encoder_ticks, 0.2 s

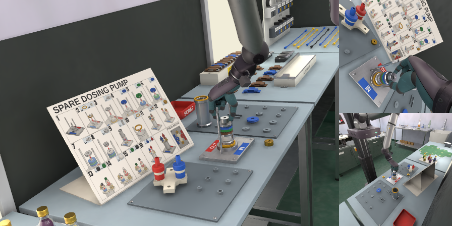R joints -28 84 -26 108 -8 -45 20, 490 1 914, 5 -22 -97, 96 27 -1, 12, tips 17 26 124, 16 63 124, 7 43 70, -10 40 62, -21 40 56. Torso joints 976. Base. Camera -12 1119 1369, 50 -80 -32, -86 -49 -13
1730,2999,1752,3272,1957,1536,2278,12,17,26,124,16,63,124,7,43,70,-10,40,62,-21,40,56,976,0,0,2048

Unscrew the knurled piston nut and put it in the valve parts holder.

1844,3019,1685,3194,1510,1358,2319,0,15,40,120,17,53,121,7,43,67,-10,40,59,-21,40,54,976,0,0,2048
